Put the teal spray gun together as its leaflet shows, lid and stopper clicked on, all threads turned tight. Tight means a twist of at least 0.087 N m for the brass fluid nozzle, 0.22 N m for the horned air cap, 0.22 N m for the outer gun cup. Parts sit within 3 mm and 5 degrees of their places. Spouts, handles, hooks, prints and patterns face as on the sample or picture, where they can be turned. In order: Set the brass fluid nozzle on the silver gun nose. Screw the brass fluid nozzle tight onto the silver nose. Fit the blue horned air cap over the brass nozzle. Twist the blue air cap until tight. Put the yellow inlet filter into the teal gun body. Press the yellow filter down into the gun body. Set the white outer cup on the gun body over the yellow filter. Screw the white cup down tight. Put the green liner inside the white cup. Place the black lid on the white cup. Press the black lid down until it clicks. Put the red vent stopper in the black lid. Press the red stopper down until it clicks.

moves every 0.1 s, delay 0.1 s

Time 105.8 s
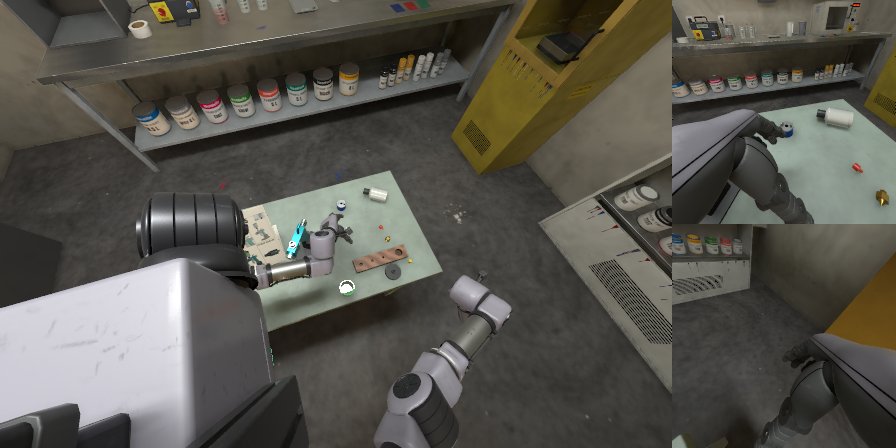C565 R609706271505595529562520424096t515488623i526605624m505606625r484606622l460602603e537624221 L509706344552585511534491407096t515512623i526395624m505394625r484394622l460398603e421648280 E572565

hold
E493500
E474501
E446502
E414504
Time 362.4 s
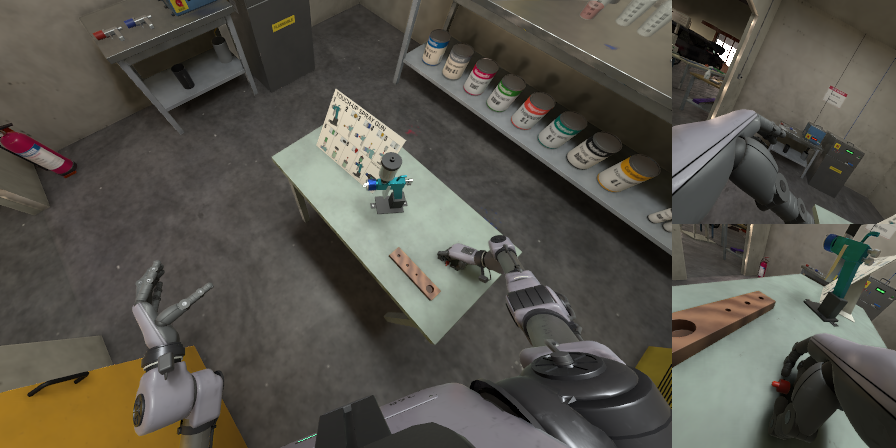C569 R617740296487598485428501569012t516527608i523565609m505543574r489540566l473538559e610632248 L413626264525536590592522466096t515512623i526395624m505394625r484394622l460398603e436631135 E482569

Ri499495500
Rt499502501i499496501
Ri499496500
Rt499503501i499495500
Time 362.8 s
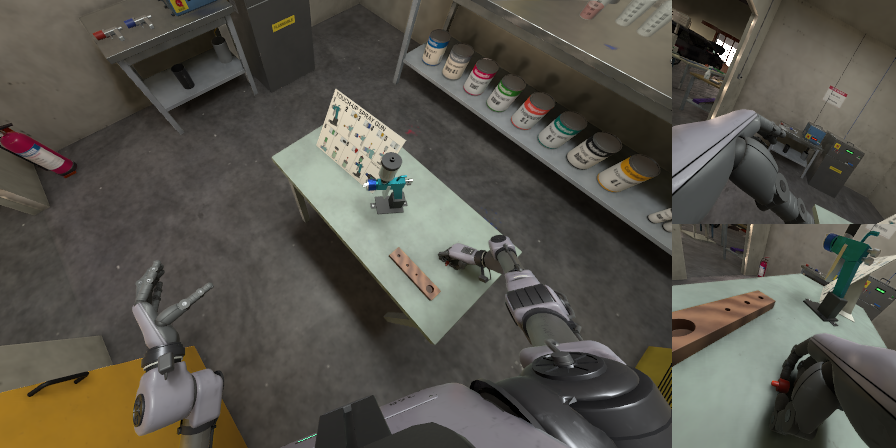C569 R617740297487598486428500569007t516529608i522560610m505543574r489540566l473538559e609632249 L413626264525536590592522466096t515512623i526395624m505394625r484394622l460398603e436631135 E482569

Rt499503500i499495500
Rt500501500i500498500
Ri500499499r500500499
Rt501504499i500497498m500500497r500500497l500500498
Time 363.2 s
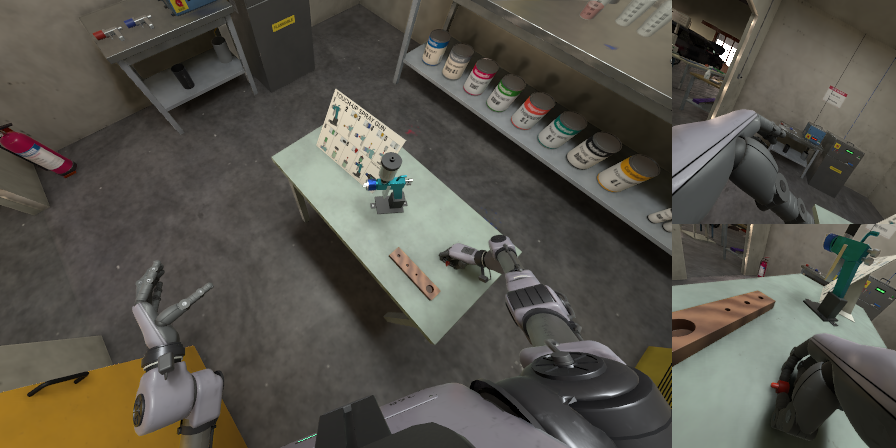C569 R617740296487598486428501569004t516530608i522557609m505543574r489540566l473538559e609632249 L413626264525536590592522466096t515512623i526395624m505394625r484394622l460398603e436631135 E482569

Rt501506498i500495497
R500500499m500500497r500500497l500500497
R500495500t500507498i499493497m500500497r500500497
R500489500t500504499i499495498m500500497r500500497l500500498
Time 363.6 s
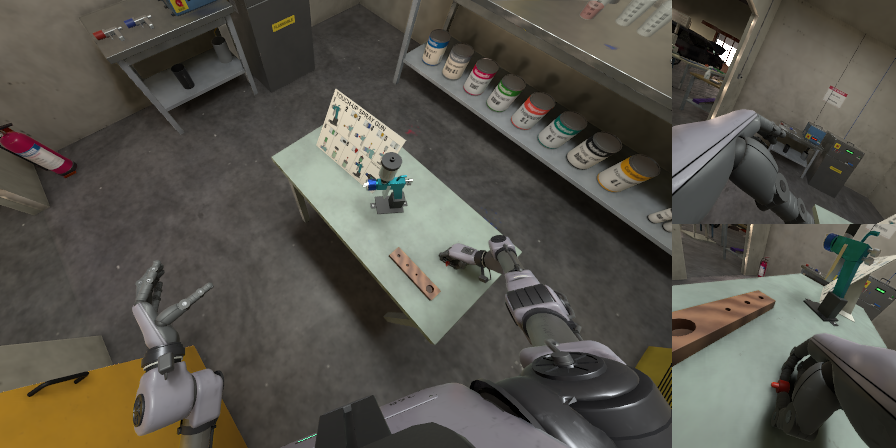C569 R617739296487598485428501569003t515532607i522557609m505544570r489540562l473538556e610632247 L413626264525536590592522466096t515512623i526395624m505394625r484394622l460398603e436631135 E482569

R500482500502497499500t501502500i500497499m500500497r500500497l500500498
R498476501504493499500m500500497r500501498l500500498
R492468506508484498500m500501498l500501498
R485462511513476496500t501504499r500501499
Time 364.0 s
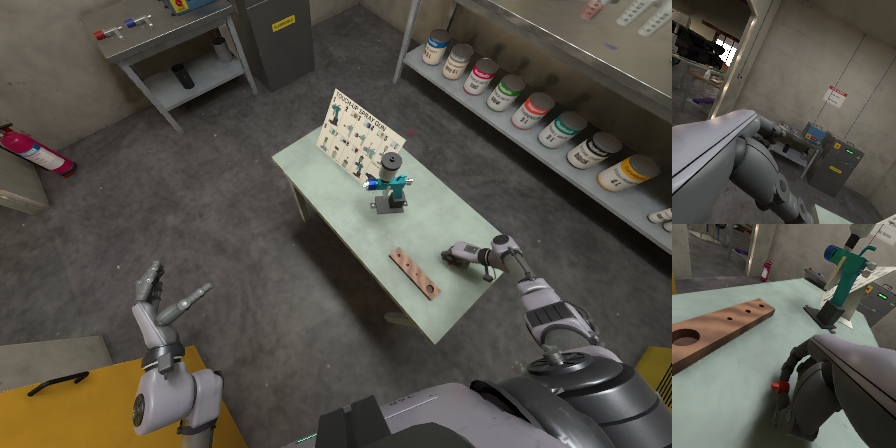C569 R616729298491599490420498560004t516531608i522557609m505544566r488541559l473538554e621627235 L413626264525536590592522466096t515512623i526395624m505394625r484394622l460398603e436631135 E482569

R478457516516473496500i500496498m500500499r500501499l500501499
R474455520517473498500t501505498i500495498m500500498l500501499
R472454524517474498500t501506498i500495497r500501498l500501498
R471455525517476498500t501507498i500494497m500501498
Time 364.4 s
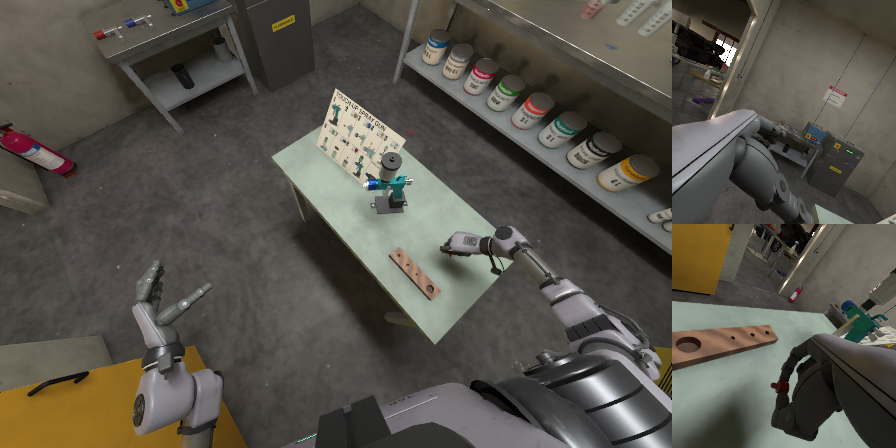C569 R606709307496599513403493521004t516531608i522556609m505544565r488542558l472540552e631615233 L413626264525536590592522466096t515512623i526395624m505394625r484394622l460398603e436631135 E482569

R471457525516479499500r500501498
R470456527517480500500
R470457527517482500500m500500499
R470459527517484501500
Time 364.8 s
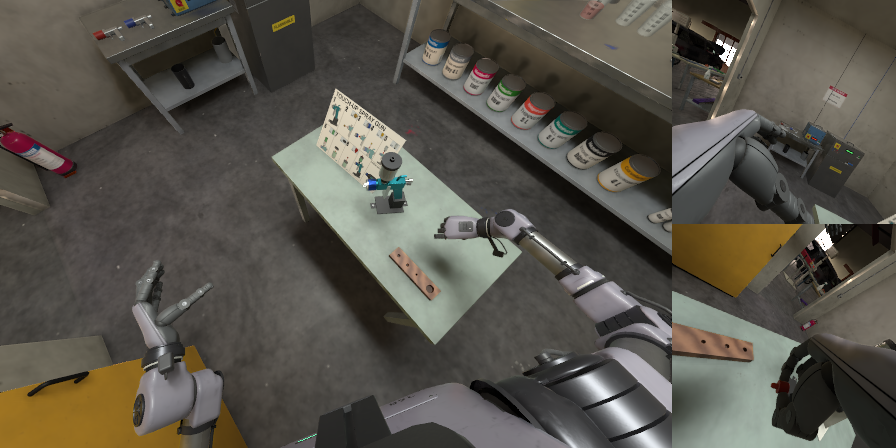C569 R594692318491594534401494492004t515532608i522556609m505545563r488543556l472540551e635606238 L413626264525536590592522466096t515512623i526395624m505394625r484394622l460398603e436631135 E482569

R471461527518486502500
R470460528518488503500
R469461528518490504500
R469462529518492505500
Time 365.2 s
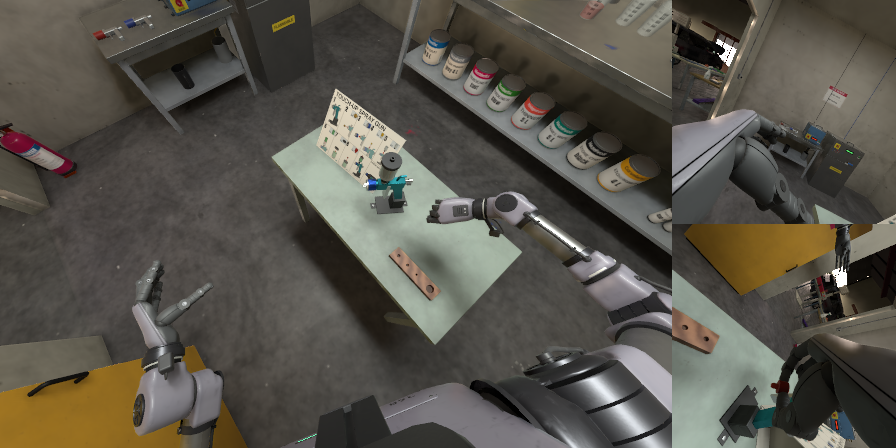C569 R580674331480582554404496471004t515532608i522556609m505545563r488543556l472540551e636604243 L413626264525536590592522466096t515512623i526395624m505394625r484394622l460398603e436631135 E482569

R469463529518494507500
R468463529519496509500
R468465529519498510500
R467465531518500512500
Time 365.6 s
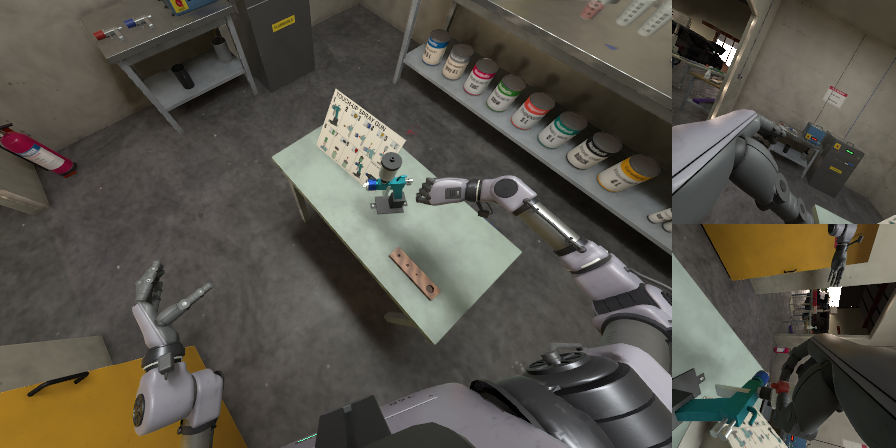C569 R566657344467561572408496462004t515532608i522556609m505545563r488543556l472540551e631610247 L413626264525536590592522466096t515512623i526395624m505394625r484394622l460398603e437631135 E482569

R466467532517502514500
R467470531517503514500
R470476528514504513500
R473483524512504513500
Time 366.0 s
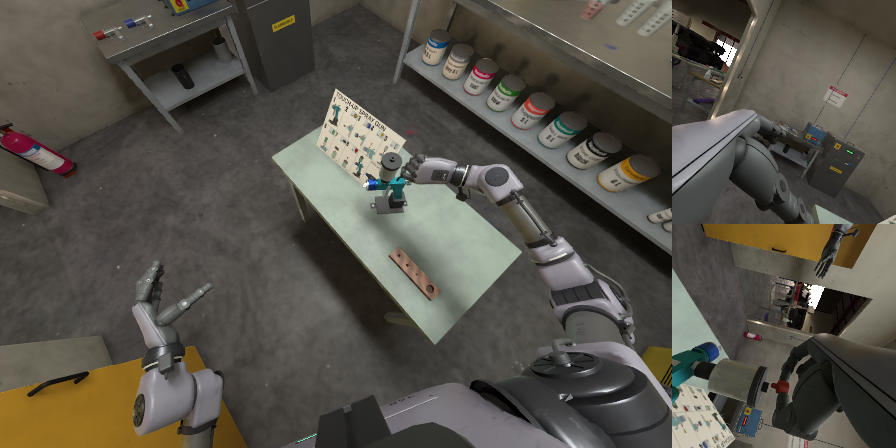C569 R551641358460533585408487463004t515532608i522556609m505545563r488543556l472540551e618623252 L413626264525536590592522466096t515512623i526395624m505394625r484394622l460398603e437631135 E482569

R479497518508505510500
R485508513505505508500t502505497i500495497
R492511507t502503498i500497498
R498510502t501503499i500498499m500500502r500499502l500500501
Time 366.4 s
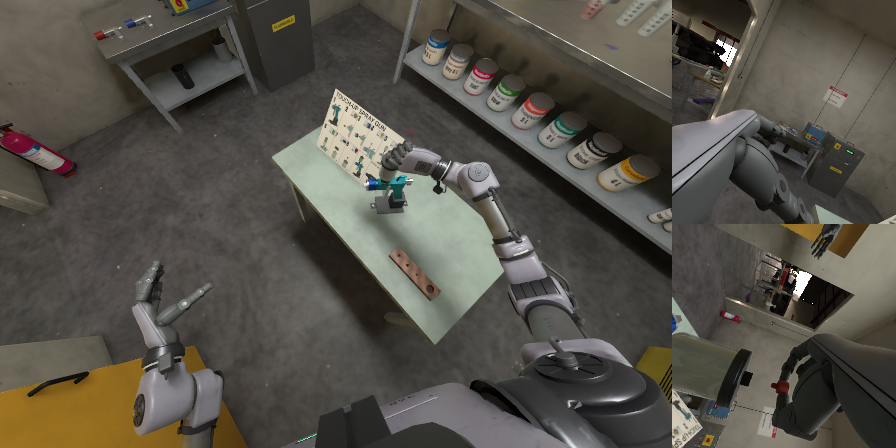C569 R543641366463518591408477467004t516531608i522557609m505545563r488543556l472540551e608631254 L413626264525536590592522466096t515512623i526395624m505394625r484394622l460398603e437631135 E482569

R501506500500500500500t501503499m500499503
Ri500497499r500499503l500499502
Rm500499502
hold
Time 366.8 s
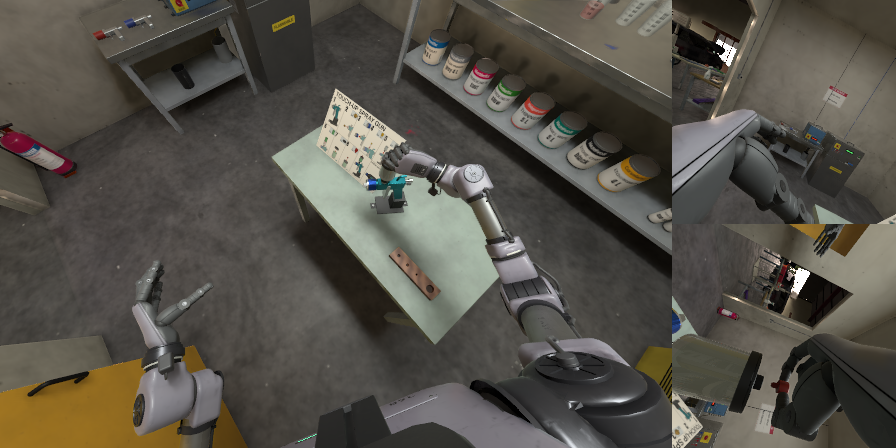C569 R543642366463518591408477467004t516531608i522557610m505544565r488542558l472539553e607632254 L413626264525536590592522466096t515512623i526395624m505394625r484394622l460398603e436631135 E482569

hold
R500502500500500501500
R501503500500500502500
R501505500500500502500
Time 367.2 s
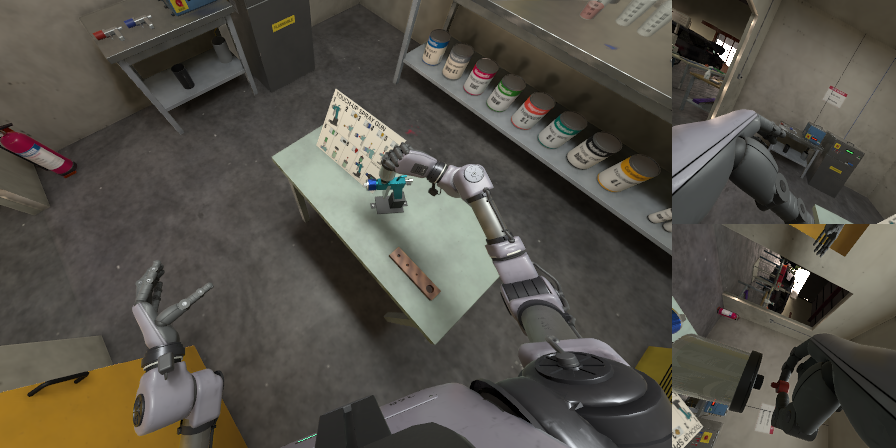C569 R543643366462518591409476467004t516531608i522557610m505544566r488542559l473539553e607632254 L413626264525536590592522466096t515512623i526395624m505394625r484394622l460398603e436631135 E482569

R501506500500500502500
R501506500
R501505500
R500505500
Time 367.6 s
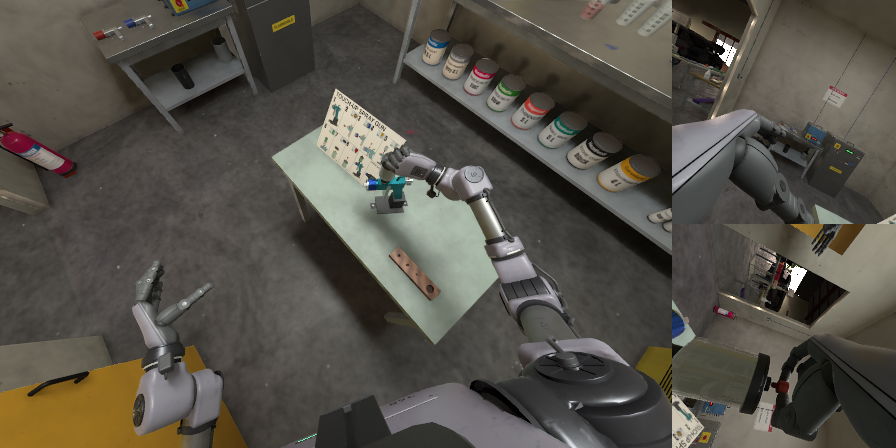C569 R543645366462517591409474467004t516531608i522557610m505544566r488542559l473539553e606632254 L413626264525536590592522466096t515512623i526395624m505394625r484394622l460398603e436631135 E482569

R499505500
R500504499
R500503499
R500502500
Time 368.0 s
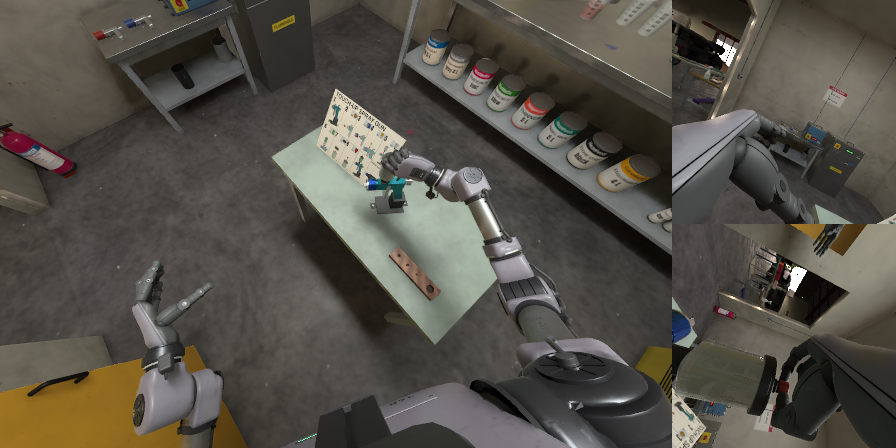C569 R543647366462517591409474467004t516531608i522557610m505544566r488542559l473539553e606633254 L413626264525536590592522466096t515512623i526395624m505394625r484394622l460398603e436631135 E482569

hold
hold
Rt501502500
Rt500501500i500499500
Rt500499500i500501500
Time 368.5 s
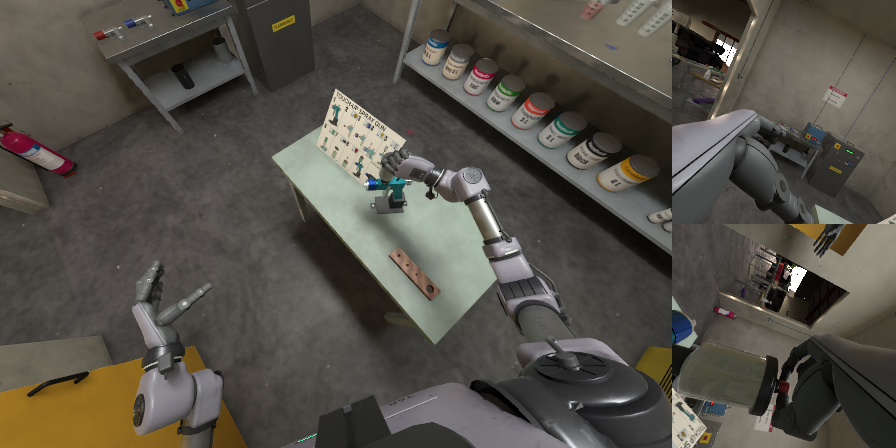C569 R543647366462517591409474467004t516531608i522557610m505544566r488542559l473539553e606633254 L413626264525536590592522466096t515512623i526395624m505394625r484394622l460398603e436631135 E482569

hold
Rt500499500i500501500
R500500499t500499500i500501500
R501496497t500496500i500503500
R503492495499500500500t501494500i501508500m500500502r500499502l500499502
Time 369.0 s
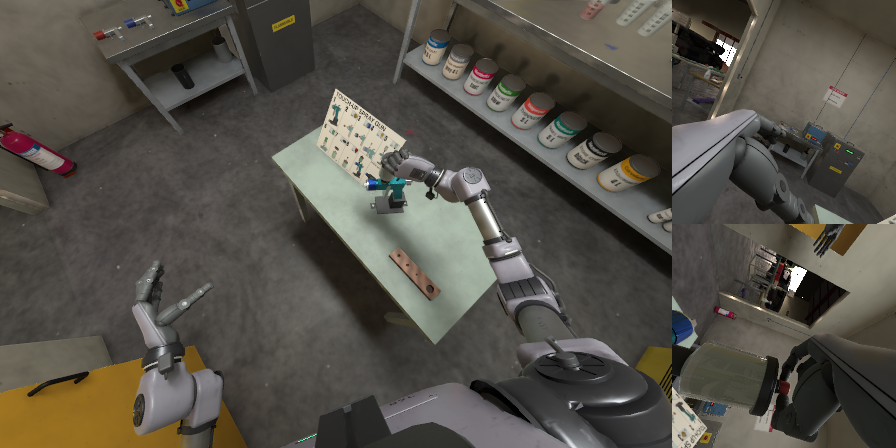C569 R543647365462517591409474467008t515529608i522560610m505544566r488542559l473539553e607632253 L413626264525536590592522466096t515512623i526395624m505394625r484394622l460398603e436631135 E482569

R503489493495500500500t500496500m500500505r500499504l500499504
R503488493490500500500t500499500i500504499m500500506r500499505l500499504
R502489496482500499500t500502500m500500505r500499504l500500503
R501491500476500499500r500500503l500500502
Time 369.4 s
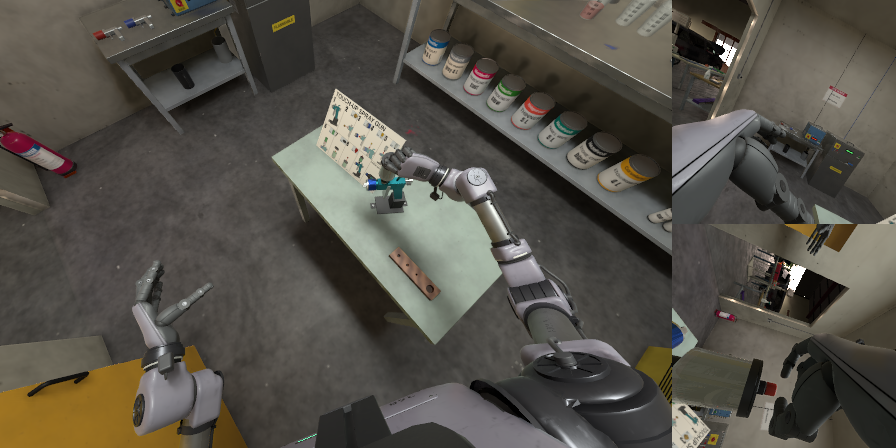C569 R545643363462527588409471470014t516525608i523566610m505543572r489540564l473538557e611629252 L413626264525536590592522466096t515512623i526395624m505394625r484394622l460398603e436631135 E482569

R500490503471500499500
R501491504468501499500m500500501r500500501
R500492505467501499500l500500501
R500492505467501499500
